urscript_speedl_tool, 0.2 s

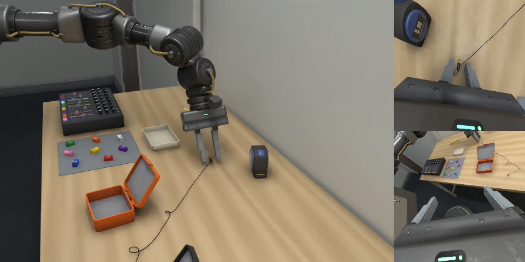R -436 198 456, 39 58 72, 73 28 -62, 110. L 32 455 803, 17 92 -35, -97 10 -20, 26. Camera 1276, 0 43 90, 100 1 0

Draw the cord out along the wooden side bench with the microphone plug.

speedl(in_tool([0.000, 0.000, 0.000, 0.00, 0.00, 0.00]), a=5) # right
rq_move(0) # right
speedl(in_tool([0.003, 0.004, -0.046, 0.00, 0.00, 0.00]), a=5) # left
rq_move(196) # left
